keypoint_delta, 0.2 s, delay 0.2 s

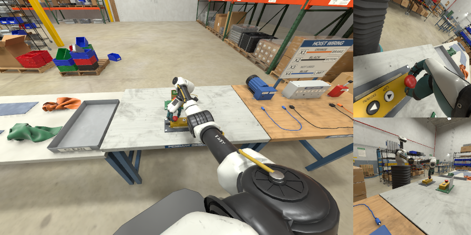R -12 573 557, 0 100 0, -81 0 -59, 33, tips 15 21 124, 24 69 125, 6 70 125, -10 40 63, -21 40 56. Base. Head -30 45. Camera 648, 0 71 70, 100 0 0

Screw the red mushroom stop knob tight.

R499501499493500482507500519t501511498i499494499m500496499r500500497l500501497 B500500500 E501500
